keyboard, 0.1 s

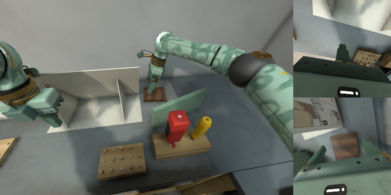R 15 348 453, -28 96 -2, -5 0 100, 110. L -283 289 177, 1 100 1, 99 -1 15, 0. Base. Head -9 45. Camera 445, 0 71 71, 100 0 0

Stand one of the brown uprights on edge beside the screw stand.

R> d1 f8 s1 i1
